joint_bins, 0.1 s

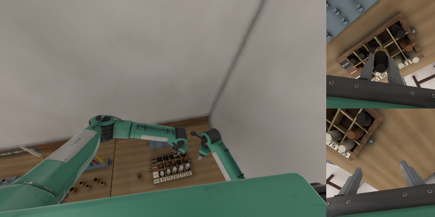R joints -8 20 -8 119 19 -107 -38, 387 -289 157, 0 0 -100, 82 -58 0, 80. L joints 63 -1 -106 88 63 -75 56, 410 -129 152, -1 1 -100, -64 -77 0, 26. Torso joints 891. Base. Head -6 47. Camera 134 -12 881, 68 -7 -73, -11 -99 0

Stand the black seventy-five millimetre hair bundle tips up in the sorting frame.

128 128 128 128 128 128 128 185 124 125 127 120 126 131 124 0 128 128 128 128 128 128
